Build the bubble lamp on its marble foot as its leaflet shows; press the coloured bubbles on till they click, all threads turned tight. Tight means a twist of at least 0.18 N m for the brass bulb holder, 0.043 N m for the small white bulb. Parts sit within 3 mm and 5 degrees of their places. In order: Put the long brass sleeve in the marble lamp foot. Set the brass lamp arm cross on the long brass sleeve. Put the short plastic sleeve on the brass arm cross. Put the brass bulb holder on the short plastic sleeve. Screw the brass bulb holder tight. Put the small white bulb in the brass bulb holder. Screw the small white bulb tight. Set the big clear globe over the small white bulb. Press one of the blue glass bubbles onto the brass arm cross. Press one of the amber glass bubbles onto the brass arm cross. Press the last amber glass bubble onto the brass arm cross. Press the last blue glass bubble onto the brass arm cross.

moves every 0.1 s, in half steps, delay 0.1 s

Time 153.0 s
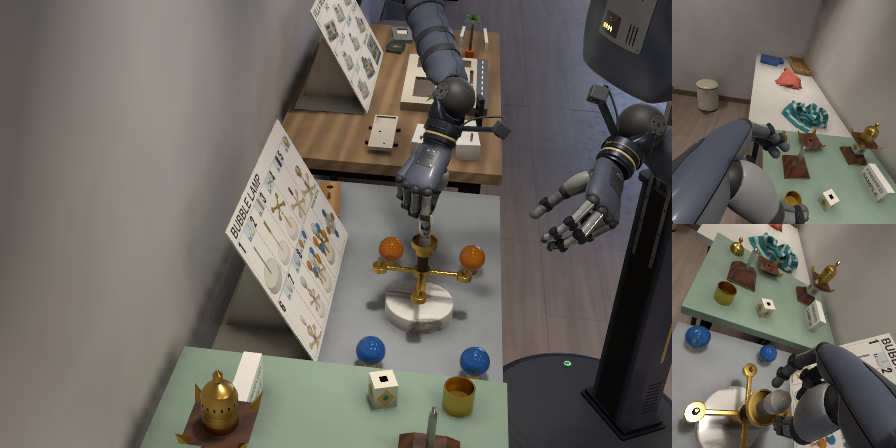C533 R548710588500600500447500415013t502526625i528564626m506544569r490541562l478540555e548631683 L585675531423563492494504600064t515493625i524414625m506414625r490460566l479461560e683697567

Rt506510499i495490498
Rt508510499i494490498
Rt508505500i495493498
Rt508504500i496494498
Rt509505499i495494497
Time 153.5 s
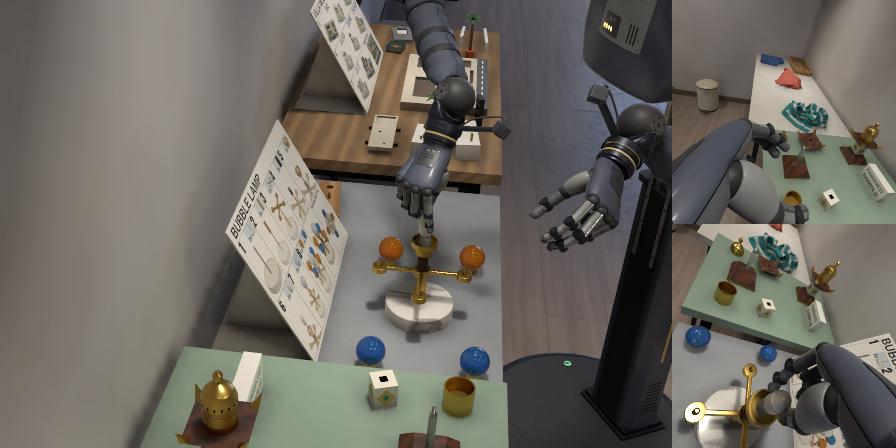C533 R548710588500600500447500415002t501534624i528557626m506544569r490541562l478540555e548631683 L585675531423563492494504600064t515493625i524414625m506414625r490460566l479461560e683697567

Rt510505499i495494497
Rt511506498i494494497
Rt511507498i494493497
Rt511508497i494492497
Ri495491497
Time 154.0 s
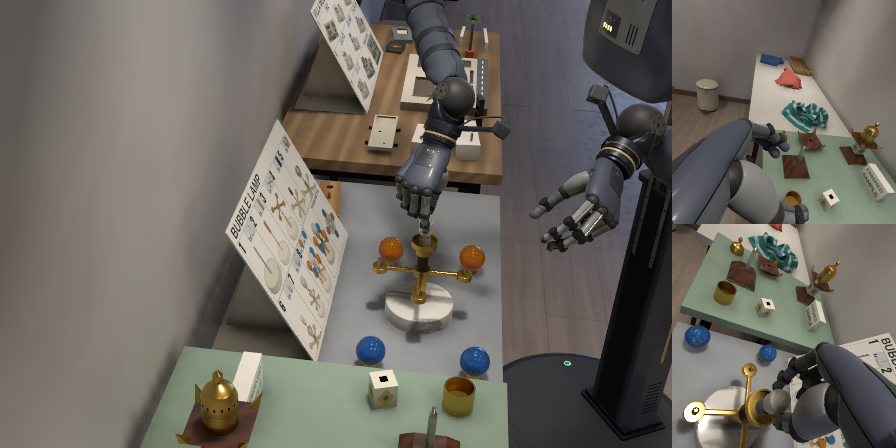C533 R548710588500600500447500415010t508528625i522562626m506544569r490541562l478540555e548631683 L584675531423563492494504600064t515493625i524414625m506414625r490460566l479461560e683697567

Rt508510497
Rt503499500i498502500
Rt501497500i499505500
R503500499t500496500i500505500
Rt495498500i505502500
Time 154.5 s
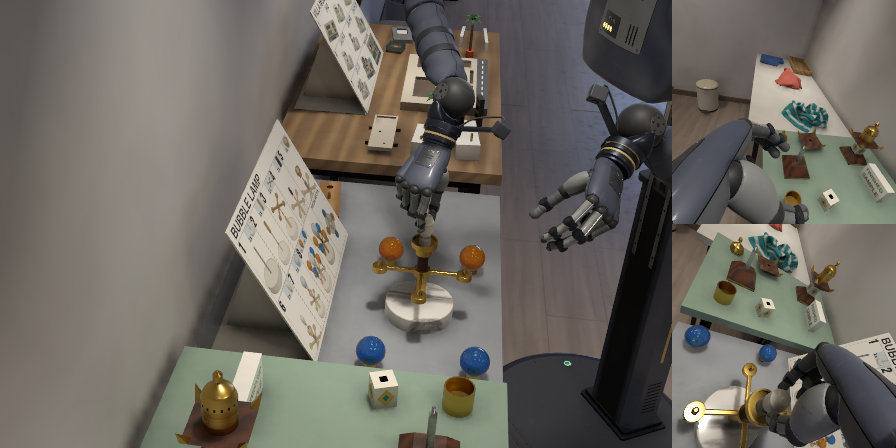C533 R548710588500600500447500415015t515525625i515565626m506544569r490541562l478540555e548631683 L584675532423563492494504600064t515493625i524414625m506414625r490460566l479461560e683697567

Rt489501500i511498500
Rt485506500i514494500
Rt487508500i511493500
Rt496508499i504493499
Rt504510499i497491498
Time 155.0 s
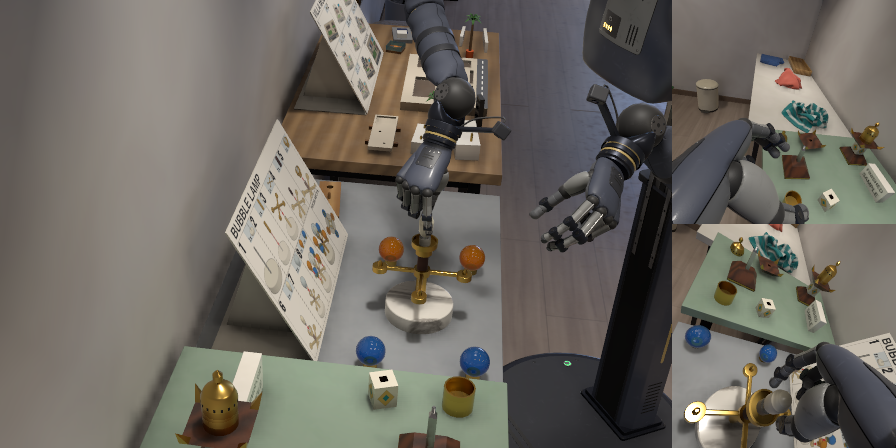C533 R548710588500600500447500415011t499528625i530563626m506544569r490541562l478540555e548631683 L585675531423563492494504600064t515493625i524414625m506414625r490460566l479461560e683697567

Rt509510499i494489498
Rt509506500i495493498
Ri495494498
Rt509505499
Rt509506499i494494498
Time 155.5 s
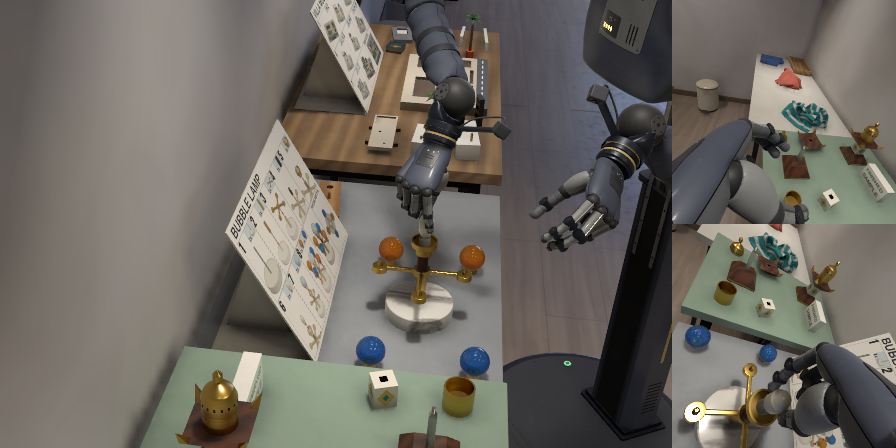C533 R548710588500600500447500415004t502532625i528558626m506544569r490541562l478540555e548631683 L585675531423563492494504600064t515493625i524414625m506414625r490460566l479461560e683697567

Rt510506498i494494497
Rt511507498i494494497
Rt511508498i494493497
Rt510509497i495492497
Rt508510497i496491497
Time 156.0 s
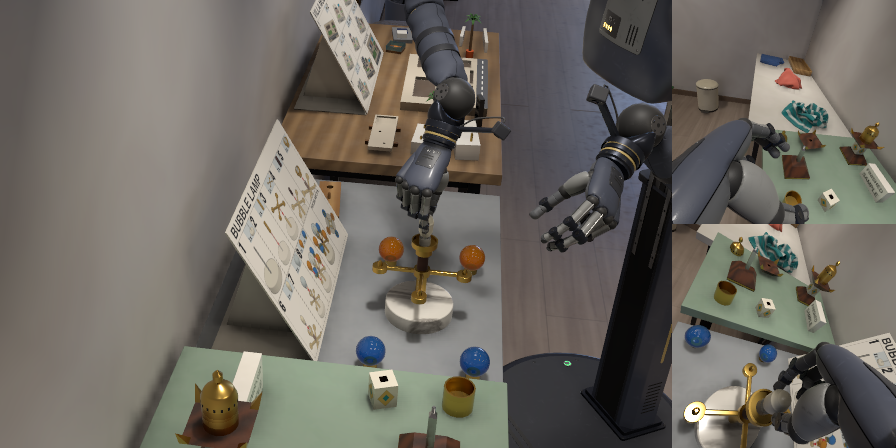C533 R548710588500600500447500415011t509528625i520562626m506544569r490541562l478540555e548632683 L585675531423563492494504600064t515493625i524414625m506414625r490460566l479461560e683697567

Rt503500500i497501500
Rt502497500i499503500
Rt501496500i500505500
Rt498497500i503503500
Rt491500500i508500500
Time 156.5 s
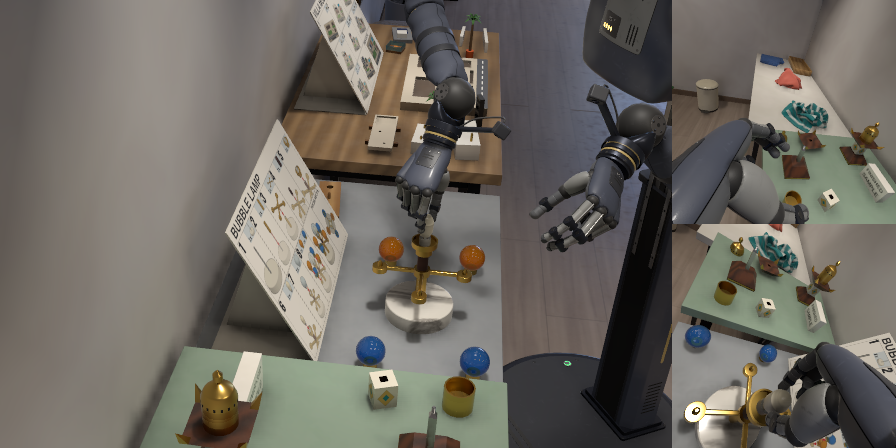C533 R548710588500600500447500415015t515525625i515566626m506544569r490541562l478540555e548632683 L585675531423563492494504600064t515493625i524414625m506414625r490460566l479461560e683697567

Rt486504500i513496500
Rt486508500i513493500
Rt492508500i507493500
Rt501509500i500492499
Rt507510499i495490498
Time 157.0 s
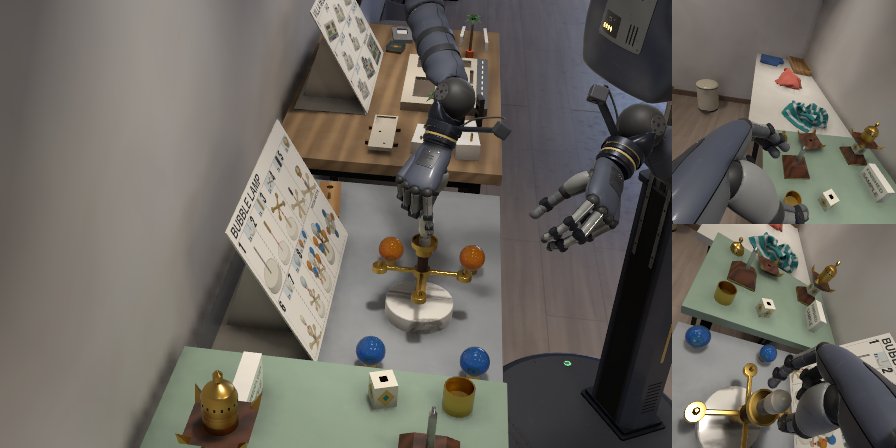C533 R548710588500600500447500415009t499529625i531561626m506544569r490541562l478540555e548631683 L585675531423563492494504600064t515493625i524414625m506414625r490460566l479461560e683697567

Rt508510498i494490497
Rt508506499i495493498
R500500500t509505499
Rt510505499i495494497
Rt510506499i494494497
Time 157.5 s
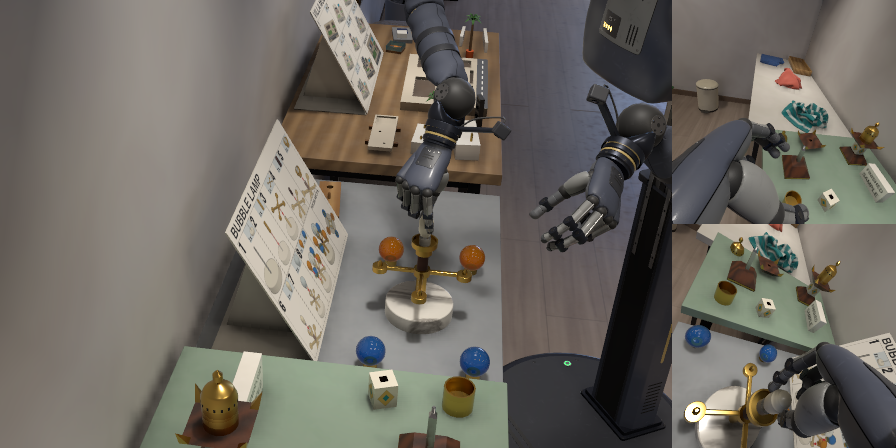C533 R548710588500600500447500415004t503532624i528558626m506544569r490541562l478540555e548632683 L585675531423563492494504600064t515493625i524414625m506414625r490460566l479461560e683697567

Rt509506498i493494497
Rt510507498i494494497
Rt509508497i494492497
Rt509509497
Ri498491497
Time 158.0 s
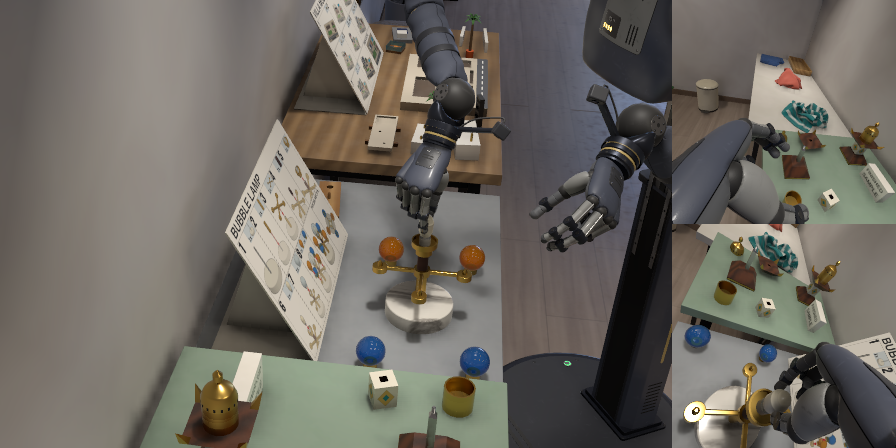C533 R548710588500600500447500415011t511528625i519563626m506544569r490541562l478540555e548632683 L585675531423563492494504600064t515493625i524414625m506414625r490460566l479461560e683697567

Rt502499500i498502500
Rt501496500i499505500
Rt499496500i501504500
Rt494498500i506502500
Rt487502500i511498500
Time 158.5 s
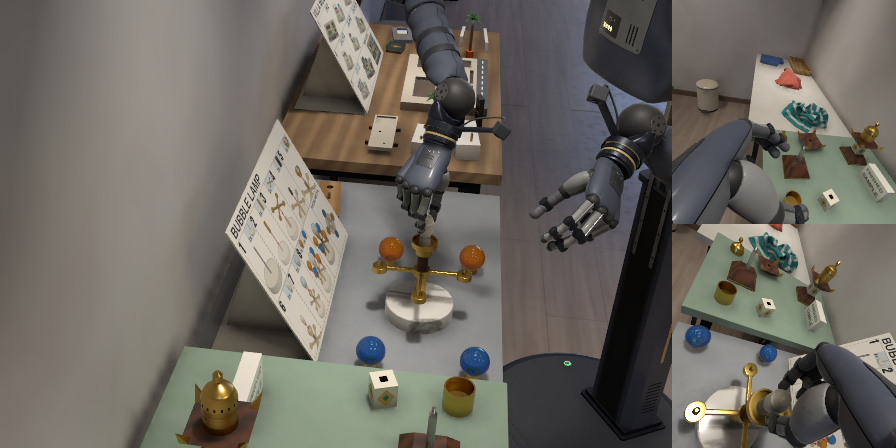C533 R548710588500600500447500415016t515524624i515566626m506544569r490541562l478540555e548632683 L585675531423563492494504600064t515493625i524414625m506414625r490460566l479461560e683697567

Rt485507500i513494500
Rt490508500i510493500
Rt498509499i503492499
Rt505510499i497491498
Rt508510499i494490497
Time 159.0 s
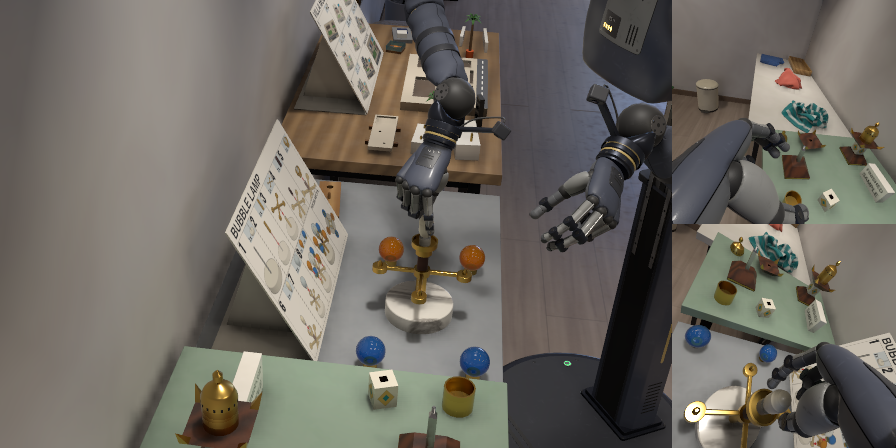C533 R548710588500600500447500415006t499531624i531560626m506544569r490541562l478540555e548632683 L585675531423563492494504600064t515493625i524414625m506414625r490460566l479461560e683697567

Rt509506500i495493498
hold
Rt509505499i495494498
Rt509506499i494494498
Rt510506498i493494497
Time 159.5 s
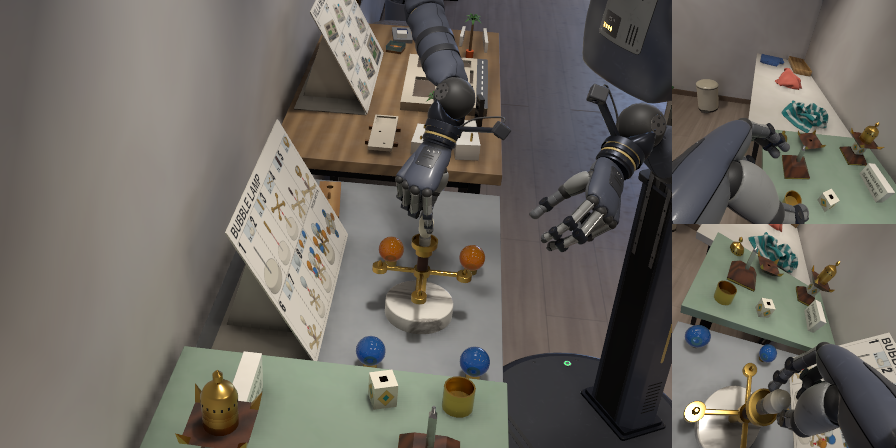C533 R548710588500600500447500415005t503532625i528559626m506544569r490541562l478540555e548632683 L585675532423563492494504600064t515493625i524414625m506414625r490460566l479461560e683697567

Rt511507498i494493497
Rt511508497i494493497
R502500501t510510497i495492497
hold
Rt503500500i498501500
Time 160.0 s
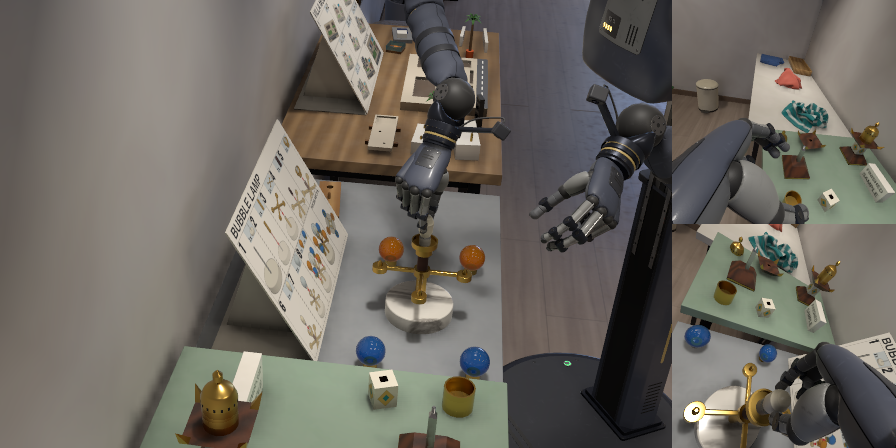C533 R548710588500600500447500415012t513527624i518563626m506544569r490541562l478540555e548632683 L584675531423563492494504600064t515493625i524414625m506414625r490460566l479461560e683697567

Rt501497500i499504500
Rt500496500i499504500
R500500500t496497500i503502500
Rt490500500i509499500
Rt486505500i514495500
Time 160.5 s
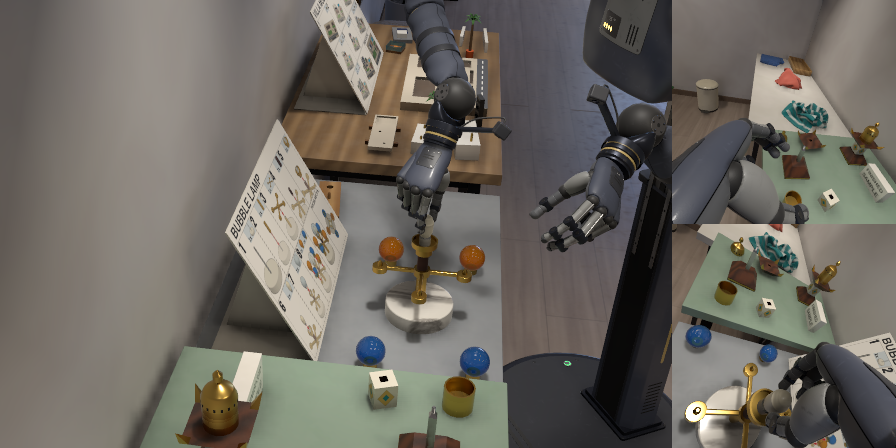C533 R548710588500600500447500415017t514523625i516568626m506544569r490541562l478540555e548632683 L585675531423563492494504600064t515493625i524414625m506414625r490460566l479461560e683697567

Rt487508500i513493500
R500500500t494508499i506493499
Rt502509499i498491498
Rt508510499i494490498
Rt509506500
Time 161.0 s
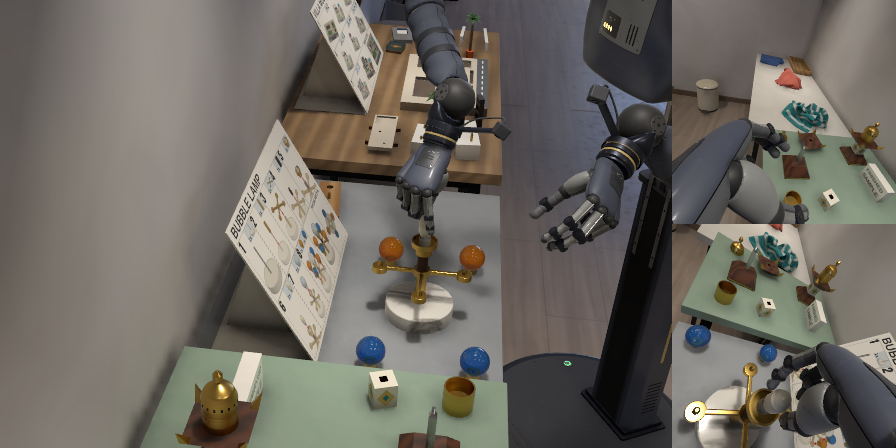C533 R548710588500600500447500415004t500533624i530558625m506544569r490541562l478540555e548632683 L585675531423563492494504600064t515493625i524414625m506414625r490460566l479461560e683697567

Ri496493498
Rt509505500i495494498
Rt509505499i494494497
Rt510506498i493494497
Rt511507498i494494497
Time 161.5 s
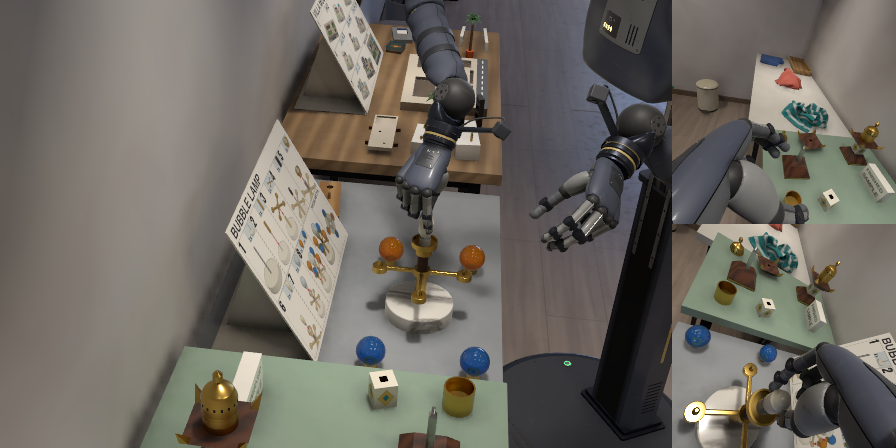C533 R548710588500600500447500415005t503531625i527559626m506544569r490541562l478540555e548632683 L585675531423563492494504600064t515493625i524414625m506414625r490460566l479461560e683697567

Rt511508498i494493497
Rt510509498i495492497
Rt509510497i496491497
Rt504500500i497500500
Rt502498500i499502500
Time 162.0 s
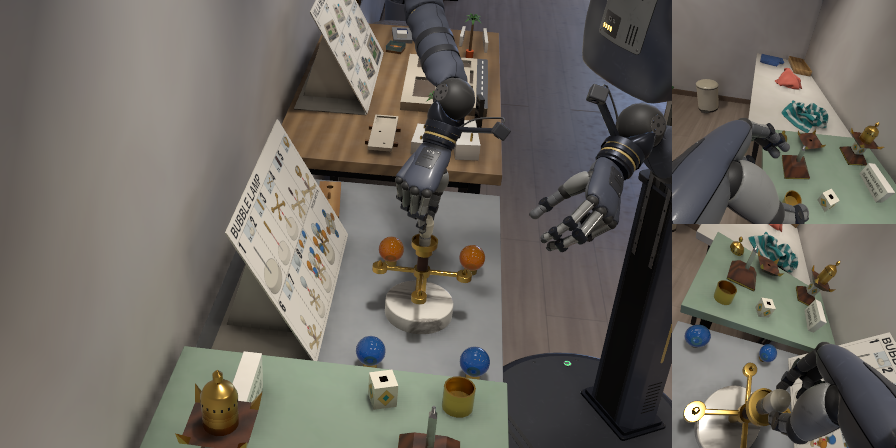C533 R548710588500600500447500415012t514527625i516563626m506544569r490541562l478540555e548632683 L584675531423563492494504600064t515493625i524414625m506414625r490460566l479461560e683697567

Rt501496500i500504500
Rt499497499i502503499
R500500500t492499500i507501500
Rt486503500i512497500
Rt485507500i513494500
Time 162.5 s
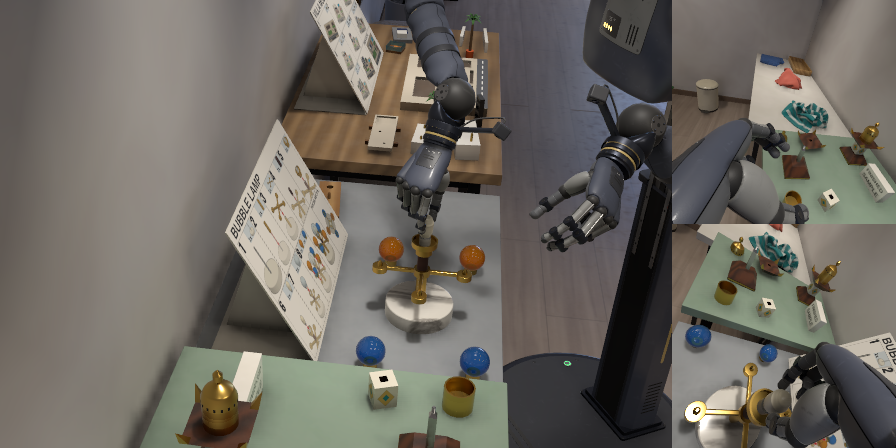C533 R548710588500600500447500415018t512523624i518567625m506544569r490541562l478540555e548632683 L585675531423563492494504600064t515493625i524414625m506414625r490460566l479461560e683697567

Rt491508500i508493500
Rt499509499i501492499
Rt507510499i496490498
Rt509510499i494490498
Rt508505500i495493498
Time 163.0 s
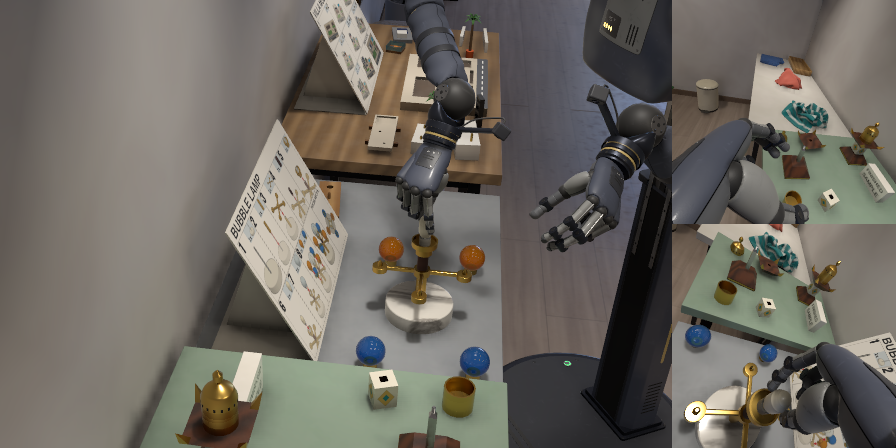C533 R548710588500600500447500415001t501534624i530557625m506544569r490541562l478540555e548632683 L585675531423563492494504600064t515493625i524414625m506414625r490460566l479461560e683697567

Rt508504500
Rt508504499i495494497
Rt509505498i494494497
Rt510505498i494494497
Rt511507498i494493497
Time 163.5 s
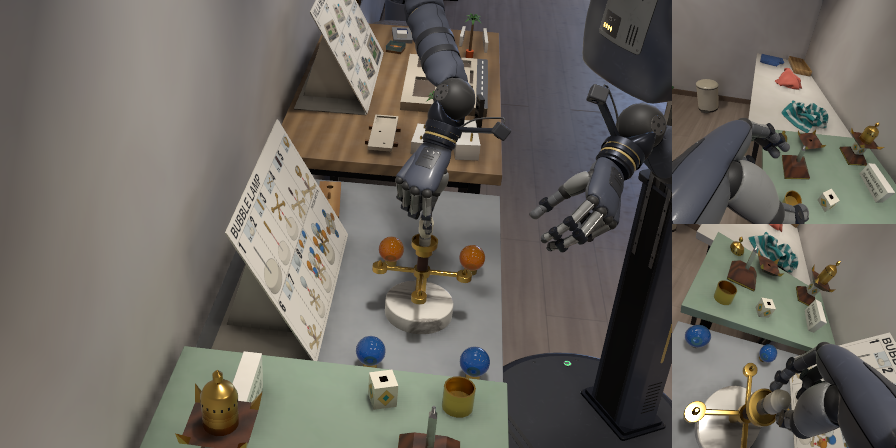C533 R548710588500600500447500415005t504532625i526559626m506544569r490541562l478540555e548632683 L585675531423563492494504600064t515493625i524414625m506414625r490460566l479461560e683697567

Rt510508498i494492497
Rt509509497i495491497
Rt507510497
Rt502499500i498501500
Rt501496500i499504500
